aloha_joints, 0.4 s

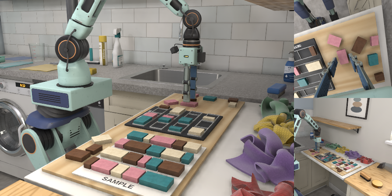R joints -19 25 -2 106 1 49 18, 478 139 52, 0 0 -100, 3 100 0, 47. Torso joints 347. Base. Camera 827 -864 325, -45 85 -26, 88 47 0
[-0.328, 0.428, -0.031, 1.856, 0.014, 0.854, 0.321, 0.34, 0.347, 0.000, 0.000, 0.000]

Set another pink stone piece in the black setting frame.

[-0.326, 0.446, -0.031, 1.865, 0.015, 0.826, 0.320, 0.34, 0.347, 0.000, 0.000, 0.000]
